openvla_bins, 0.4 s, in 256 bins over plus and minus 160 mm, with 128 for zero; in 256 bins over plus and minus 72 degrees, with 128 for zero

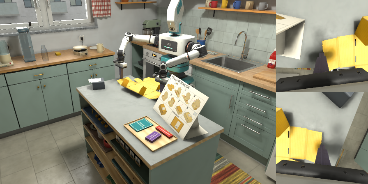R -169 -144 2110, -1 90 44, -66 -34 67, 0. L 201 30 1735, 2 91 41, -67 -29 68, 0. Base. Camera 808, 0 -90 -43

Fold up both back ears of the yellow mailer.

128 126 128 128 128 128 0 128 127 127 128 128 128 0 128 128 128
